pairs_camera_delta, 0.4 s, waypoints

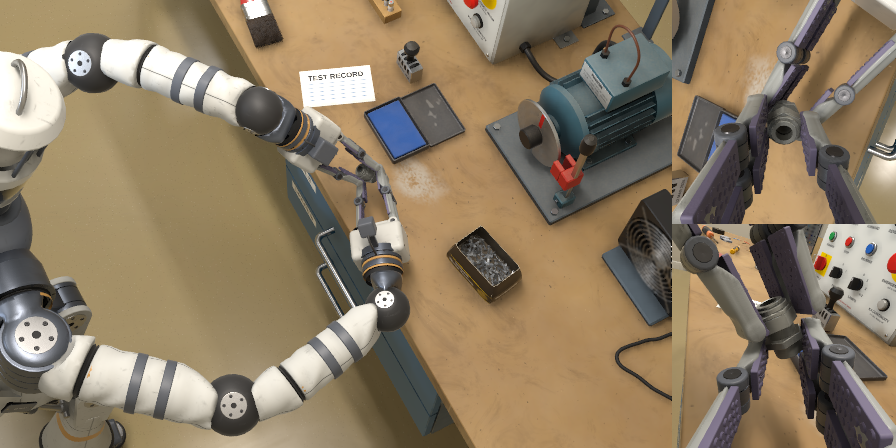R 59 -66 1724, -8 -84 53, 95 -23 -22, 23. L 36 -88 1698, 64 33 70, -57 81 14, 23. Camera 1601, 1 -43 -90

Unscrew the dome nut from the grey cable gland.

R: position x=+1 y=+0 z=-1 rotation rx=+0.3 ry=-0.4 rz=+0.3 grip=-23 | L: position x=+0 y=+0 z=+0 rotation rx=-31.5 ry=-16.1 rz=-34.3 grip=-10
